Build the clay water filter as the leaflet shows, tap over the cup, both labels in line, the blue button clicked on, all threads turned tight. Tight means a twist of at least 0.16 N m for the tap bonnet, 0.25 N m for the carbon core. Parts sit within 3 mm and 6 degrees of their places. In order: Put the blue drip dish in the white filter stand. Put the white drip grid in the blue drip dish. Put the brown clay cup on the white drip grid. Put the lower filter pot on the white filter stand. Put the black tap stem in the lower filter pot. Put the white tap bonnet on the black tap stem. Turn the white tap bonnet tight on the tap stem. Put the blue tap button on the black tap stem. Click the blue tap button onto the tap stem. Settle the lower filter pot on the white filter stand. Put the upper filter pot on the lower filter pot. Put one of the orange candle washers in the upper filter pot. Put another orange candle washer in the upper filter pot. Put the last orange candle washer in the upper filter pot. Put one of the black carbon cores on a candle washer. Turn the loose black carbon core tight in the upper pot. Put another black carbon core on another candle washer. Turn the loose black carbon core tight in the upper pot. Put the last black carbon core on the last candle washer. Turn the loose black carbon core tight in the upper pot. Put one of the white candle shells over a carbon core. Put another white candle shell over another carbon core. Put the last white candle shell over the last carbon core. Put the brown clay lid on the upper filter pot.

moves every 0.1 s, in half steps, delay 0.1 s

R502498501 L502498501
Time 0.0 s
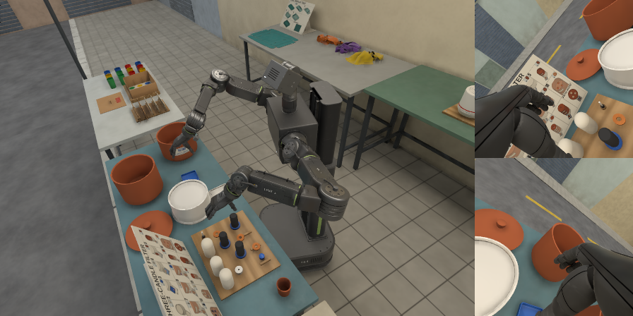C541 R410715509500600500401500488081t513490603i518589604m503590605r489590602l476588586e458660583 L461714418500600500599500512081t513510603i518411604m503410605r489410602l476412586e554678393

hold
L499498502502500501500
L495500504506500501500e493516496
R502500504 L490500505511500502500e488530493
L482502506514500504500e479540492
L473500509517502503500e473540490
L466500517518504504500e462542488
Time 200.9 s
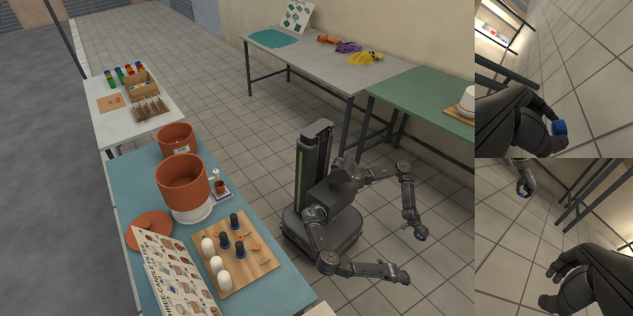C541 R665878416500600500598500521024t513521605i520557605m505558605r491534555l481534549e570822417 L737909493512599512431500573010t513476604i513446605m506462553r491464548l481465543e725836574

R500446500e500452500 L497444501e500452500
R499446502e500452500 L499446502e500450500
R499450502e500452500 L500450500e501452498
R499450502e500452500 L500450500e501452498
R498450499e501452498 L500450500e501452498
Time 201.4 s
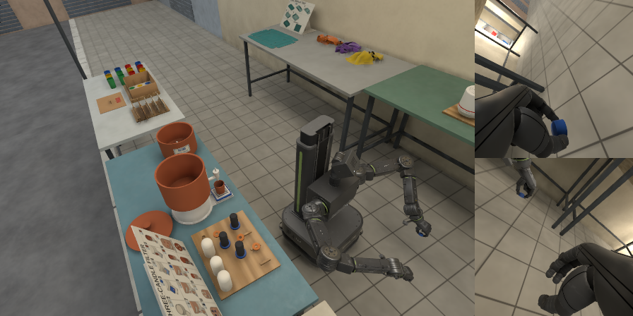C541 R665867416500600500598500521024t513521605i520557605m505558605r491534555l481534549e570812417 L737898493512599512431500573010t513476604i513446605m506462553r491464548l481465543e725826574

R498448499e501450498 L500448500e501448498
R498442499e501446498 L500442500e501444498
R499442502e503444499 L500440500e501442498
R499440502e502442501 L499440502e501442498
R499448502e503448499 L499448502e501448498
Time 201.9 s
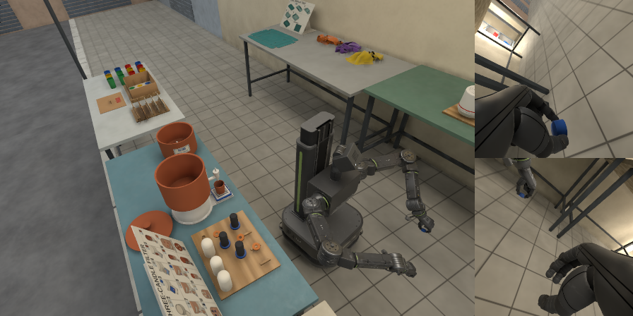C541 R665856416500600500598500521024t513521605i520557605m505558605r491534555l481534549e570801417 L737886492512599512431500573010t513476604i513446605m506462553r491464548l481465543e725815574

R500446500e503448499 L499448502e501448498
R500446500e503446499 L500446500e501446498
R500440500e503444499 L500440500e501442498
R499438502e502442501 L500438500e501440498
R497444501e500448500 L498444499e501446498
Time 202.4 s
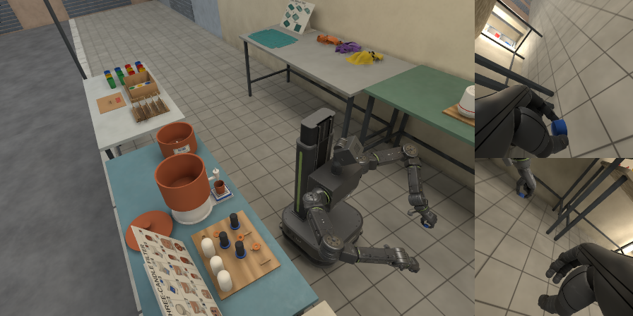C541 R665844416500600500598500521024t513521605i520557605m505558605r491534555l481534549e570789417 L737875493512599512431500573010t513476604i513446605m506462553r491464548l481465543e725804574

R497448501e500450500 L498446499e501448498
R498450499e501452498 L497450501e501450498
R500446500e503448499 L499444502e501446498
R499442502e503446499 L499442502e501444498
R499440502e502444501 L500438500e501442498
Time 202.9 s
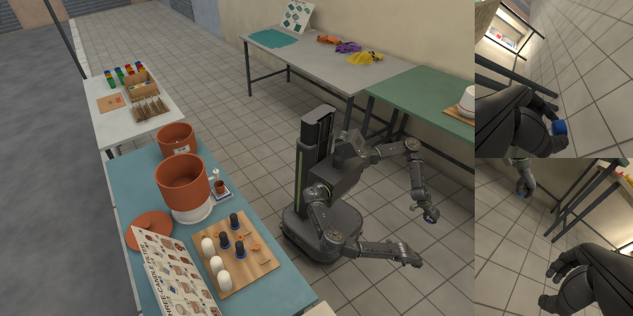C541 R665833416500600500598500521024t513521605i520557605m505558605r491534555l481534549e570778417 L737864493512599512431500573010t513476604i513446605m506462553r491464548l481465543e725792574

R499446502e502450501 L500446500e501448498
R500452500e503456499 L500452500e501454498
R500452500e503454499 L500452500e501454498
R497450501e503450499 L500450500e501450498
R497448501e500448500 L497448501e501448498
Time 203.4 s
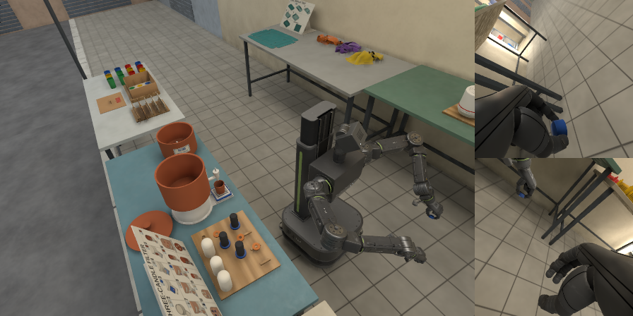C541 R666822416500600500598500521024t513521605i520557605m505558605r491534555l481534549e570767417 L737853492512599512431500573010t513476604i513446605m506462553r491464548l481465543e725781574

R497446501e500450500 L497446501e501448498
R499450502e503452499 L497448501e501450498
R499448502e503450499 L499446502e501448498
R499446502e503448499 L499446502e501446498
R497444501e503446499 L500444500e501444498
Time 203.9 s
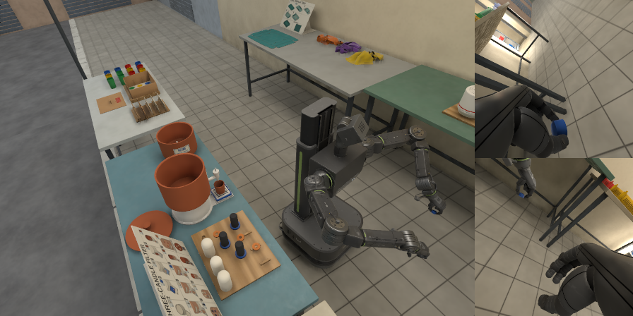C541 R665812416500600500598500521024t513521605i520557605m505558605r491534555l481534549e570756417 L737842493512599512431500573010t513476604i513446605m506462553r491464548l481465543e725771574

R497442501e503446499 L500442500e501444498
R498444499e503446499 L500442500e500444496
R500442500e503444499 L499442502e499442497
R500446500e503444499 L497446501e500444496
R499450502e503446499 L497452501e501444494
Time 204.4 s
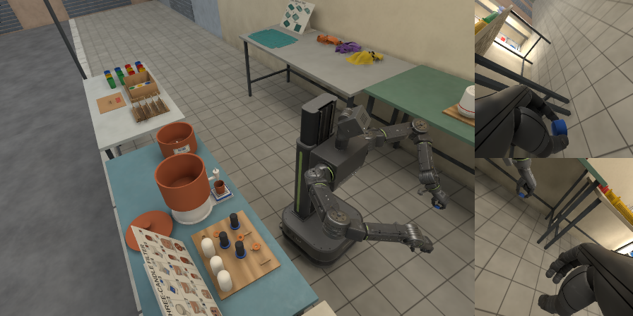C541 R665800416500600500598500521024t513521605i520557605m505558605r491534555l481534549e570744417 L737830493512599512431500573010t513476604i513446605m506462553r491464548l481465543e725759574

R497460501e503456499 L498458499e501452494
R497468501e503466499 L500468500e500464496
R499478502e503480499 L500476500e499476497
R499484502e503490499
Re503498499 L497492501
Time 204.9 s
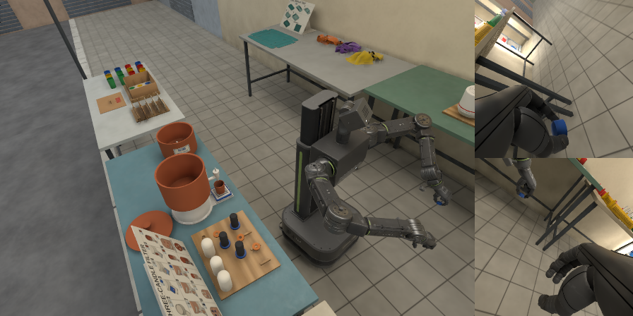C541 R665793416500600500598500521024t513521605i520557605m505558605r491534555l481534549e570735416 L737823493512599512431500573010t513476604i513446605m506462553r491464548l481465543e725750574

hold
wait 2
L499496502
R497494501 L499492502
R497486501e502488501 L500486500e501490498
R497478501e503478499 L500478500e500480496
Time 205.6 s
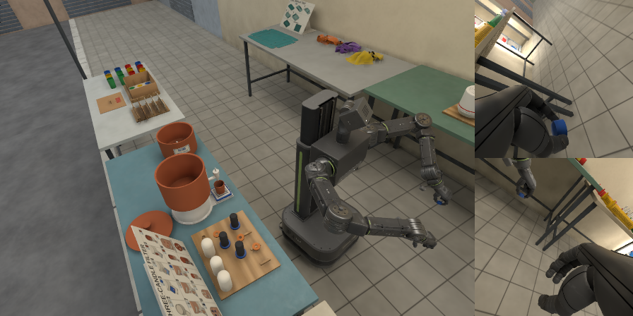C541 R665792416500600500598500521024t513521605i520557605m505558605r491534555l481534549e570735416 L737823493512599512431500573010t513476604i513446605m506462553r491464548l481465543e725749574

R500470500e504468500 L500470500e500470496
R499462502e504462500 L497460501e500460496
R499454502e503460499 L497454501e501458498
R499444502e502452501 L497444501e501450498
R497440501e500452500 L499440502e499450502
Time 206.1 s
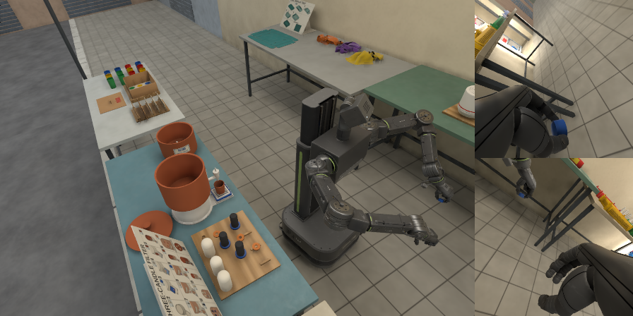C541 R665786416500600500598500521024t513521605i520557605m505558605r491534555l481534549e570728417 L737816492512599512431500573010t513476604i513446605m506462553r491464548l481465543e725743574

R497442501e502450501 L499442502e500450500
R497450501e503454499 L499448502e500454500
R499450502e503452499 L499448502e501452498
R500446500e503450499 L500446500e501448498
R499444502e503448499 L499444502e500446496
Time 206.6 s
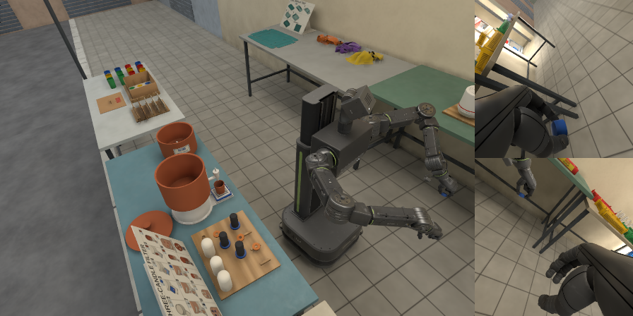C541 R665774416500600500598500521024t513521605i520557605m505558605r491534555l481534549e570718417 L737805493512599512431500573010t513476604i513446605m506462553r491464548l481465543e725732574

R497444501e503446499 L497444501e500444496
R497444501e503446499 L497444501e500444496
R497442501e503446499 L497444501e500444496
R497442501e503446499 L500442500e501444498
R499440502e503444499 L499440502e501444498
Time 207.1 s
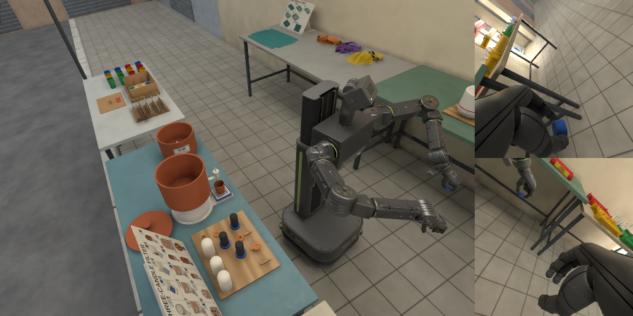C541 R665763416500600500598500521024t513521605i520557605m505558605r491534555l481534549e570706417 L737793493512599512431500573010t513476604i513446605m506462553r491464548l481465543e725721574

R499440502e503442499 L499438502e501442498
R499440502e503442499 L497438501e501440498
R497438501e503442499 L498438499e500440496
R497442501e503444499 L498442499e500442496
R497440501e503444499 L499440502e500442496
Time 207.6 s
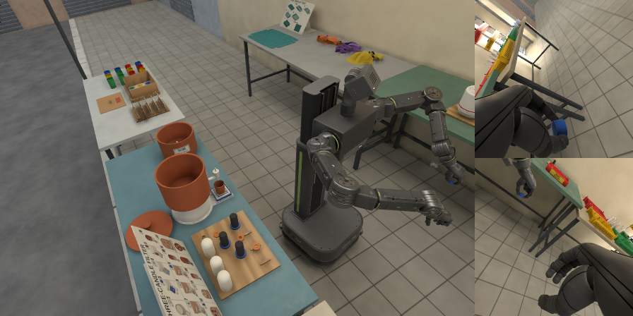C541 R665750416500600500598500521024t513521605i520557605m505558605r491534555l481534549e570694417 L737781493512599512431500573010t513476604i513446605m506462553r491464548l481465543e725708574

R497440501e503442499 L499440502e501440498
R499438502e503442499 L499438502e501440498
R499438502e503442499 L497438501e499440497
R499438502e503442499 L497438501e499440497
R497440501e503442499 L497438501e500440496
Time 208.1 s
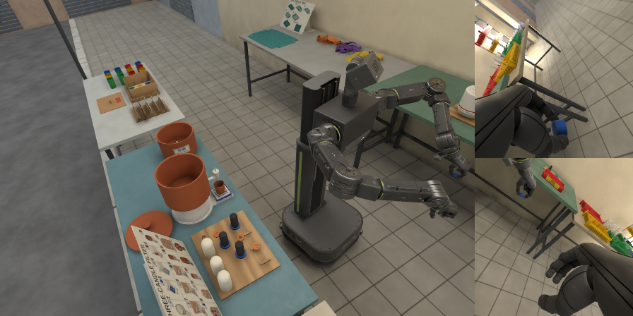C541 R665738416500600500598500521024t513521605i520557605m505558605r491534555l481534549e570681417 L737768493512599512431500573010t513476604i513446605m506462553r491464548l481465543e725696574

R497440501e503442499 L497438501e500440496
R497442501e503442499 L499440502e500442496
R497442501e503444499 L499442502e500442496
R497440501e503442499 L499440502e500442496
R497438501e503442499 L497438501t502492499m500500499r500500499e500440496
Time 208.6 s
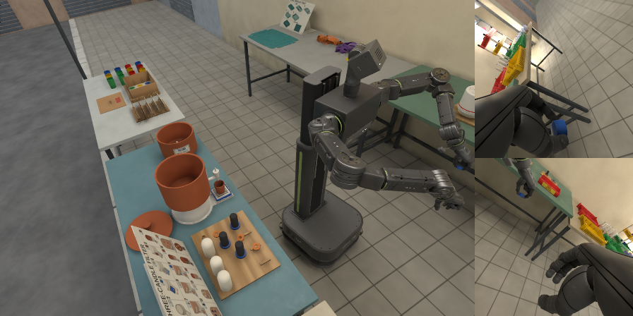C541 R665725416500600500598500521024t513521605i520557605m505558605r491534555l481534549e570669417 L737756493512599512431500573010t513476604i513446605m506462553r491464548l481465543e725683574

R497438501e503442499 L497438501e500440496
R499440502e503444499 L497440501e500442496
R499440502e504444500 L499440502e500442496
R499446502e504448500 L499446502e500446496
R497448501e503450499 L499448502e500450496
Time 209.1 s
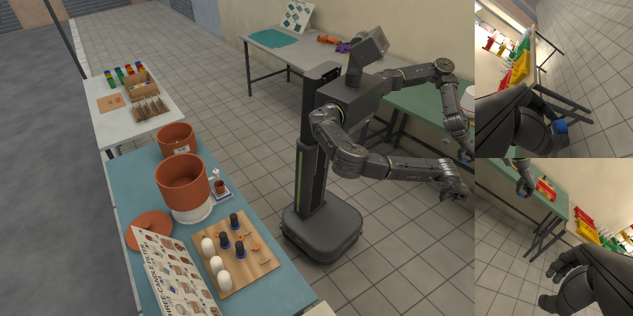C541 R666712416500600500598500521024t513521605i520557605m505558605r491534555l481534549e570654417 L737742493512599512431500573010t514476605i513446605m506462552r491464547l481465543e725669574

R497446501e503450499 L497446501e500448496
R497446501e503448499 L498444499e500446496
R497448501e503448499 L497448501e501446494
R496456502e506450499 L497456501t500492498e503448492
R496464502e503458499 L497464501e503458492
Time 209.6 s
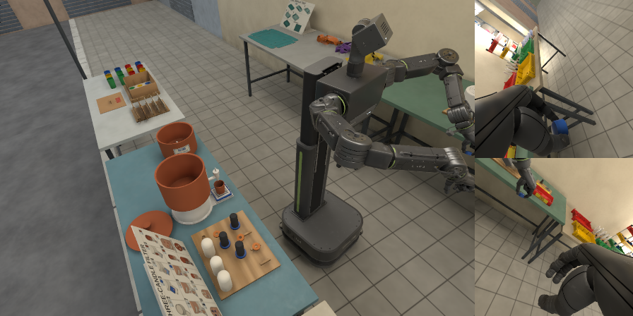C541 R666702416500600500598500521024t513521605i520557605m505558605r491534555l481534549e570645417 L737733492512599512431500573010t514476605i513446605m506462552r491464547l481465543e725660574

R499474502e503472499 L497472501e503468495
R499482502e504482500 L497480501
Re503496499
hold
R497496501
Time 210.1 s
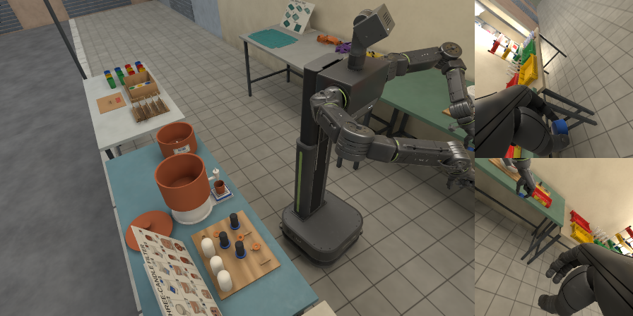C541 R666697416500600500598500521024t513521605i520557605m505558605r491534555l481534549e570639417 L737727492512599512431500573010t514476605i513446605m506462552r491464547l481465543e725653574

hold
hold
Lt499492498
L499498502 B500499497
B500497491
B500495484
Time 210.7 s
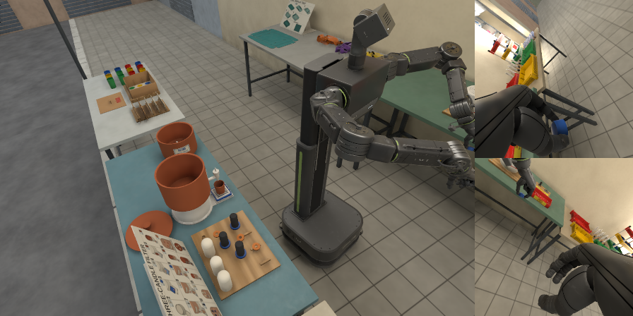C541 R665697416500600500598500520024t513521605i520557605m505558605r491534555l481534549e570639416 L737727492512599512431500573010t513476605i513446605m506462552r491464547l481465543e725653573

B500494478
B499492472
B499490465
B499488460
B500487454
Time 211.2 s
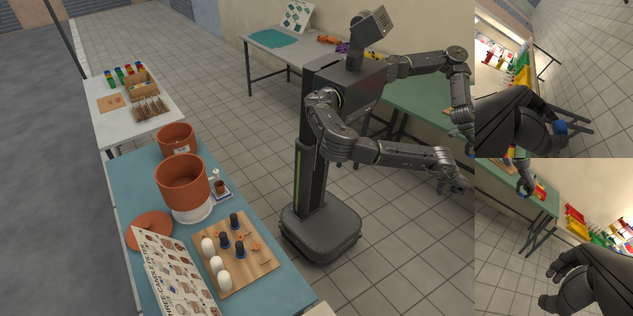C541 R652697408500600500599500512024t513521605i520557605m505558605r491534555l481534549e556639417 L729727478513599511438500578010t513476605i513445605m506462552r491464547l481465543e724653561

B499485449
B499484444
B498482440
B499481435
B498480430
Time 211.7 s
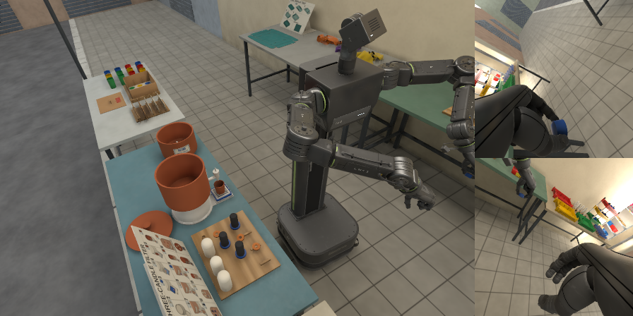C541 R619697396500600500600500493024t513521605i520557605m505558605r491534555l481534549e528639423 L709727450515599508454500589010t513476605i513445605m506462552r491464547l481465543e720653532

B498479426
B498477423
B498477420
B498476418
B497475415
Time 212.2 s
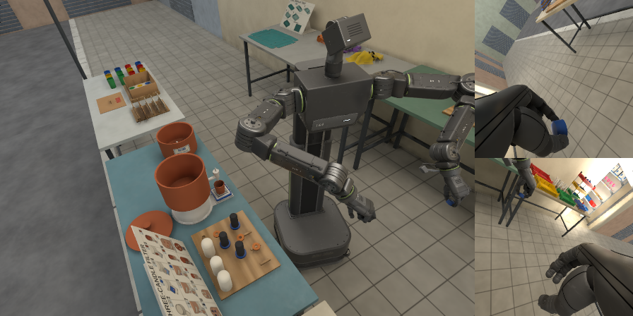C541 R571697390500600500594500467024t513521605i520557605m505558605r491534555l481534549e490639440 L672727418517599504479500598010t513476605i513445605m506462552r491464547l481465543e704653494

B497475413
B497475412
B498474411
B498474410
B497474410
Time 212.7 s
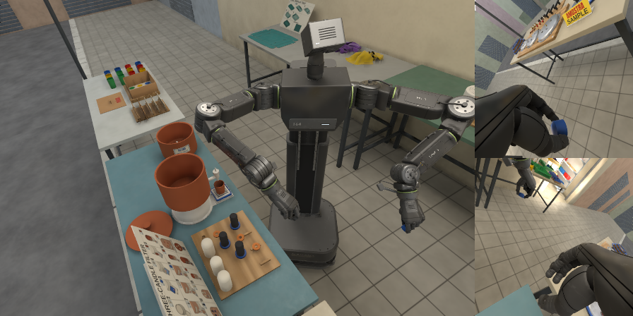C541 R509697401501600500577500436024t513521605i520557605m505558605r491534555l481534549e447639480 L613727394517599498514500599010t513476605i513445605m506462552r491464547l481465543e665653451

B497474411
B497474412
B497475412
B497475414
B498476416
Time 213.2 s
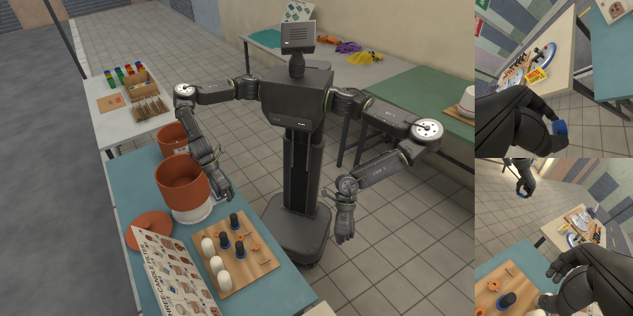C541 R462697427501600500556500417024t513521605i520557605m505558605r491534555l481534549e428639516 L560727390516599493542500591010t513476605i513445605m506462552r491464547l481465543e632653431

B498477419
B498477422
B498478425
B498479429
B498481433
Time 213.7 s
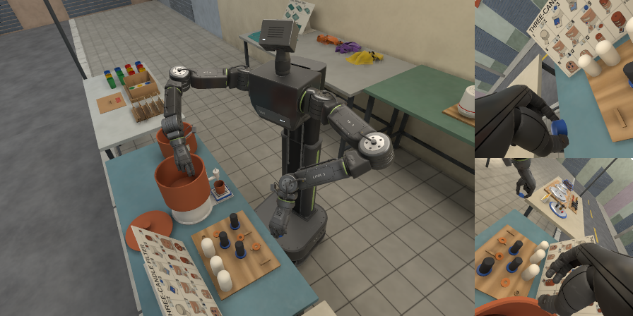C541 R425697464501600500530500404024t513521605i520557605m505558605r491534555l481534549e417639559 L509727400513599489566500575010t513476605i513445605m506462552r491464547l481465543e589653420

B499482438
B499483442
B499484447
B499486452
B499488457
